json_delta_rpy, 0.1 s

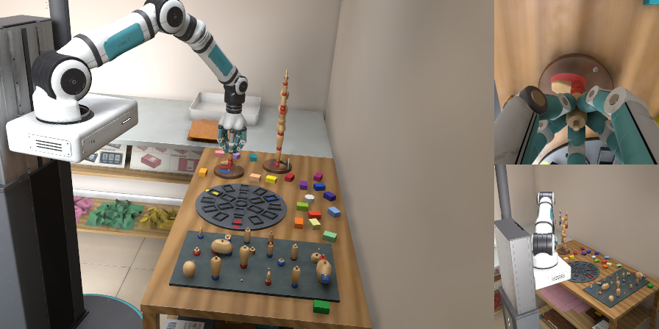R 364 566 92, -1 -1 -100, 77 -64 0, 15, tips 0 -15 146, 14 -5 146, 9 13 146, -9 13 146, -15 -5 146. Base. Camera 809 -1038 790, -21 89 -41, 96 26 6

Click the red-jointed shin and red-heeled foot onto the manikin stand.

{"arm": {"position": {"x": -0.1, "y": 0.4, "z": -2.3}, "grip": 0.00}}
